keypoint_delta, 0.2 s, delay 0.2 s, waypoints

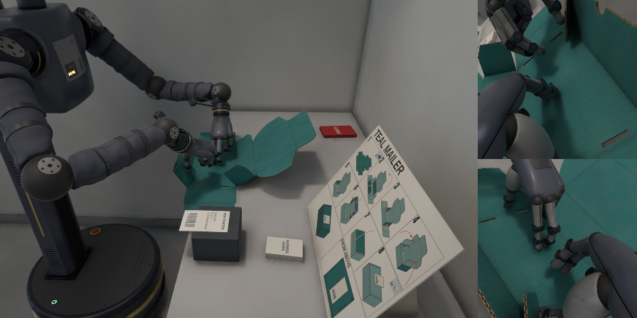R -134 579 945, -9 96 25, 87 -5 50, 49, tips 14 15 124, 24 79 125, 6 79 125, -10 40 66, -21 39 59. L -81 615 1079, 1 100 -4, 0 4 100, 96, tips 15 13 123, 24 -106 124, 7 -106 125, -10 -40 66, -21 -39 60. Base. Camera 1380, -1 51 86, 100 1 0

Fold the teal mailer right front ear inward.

R491460499494500499502500505t503500500i499500500m500498500r500500500l501500500 L501513502495499493496500507t502490503i500500500m499505502r500500500l501500500 B500500500
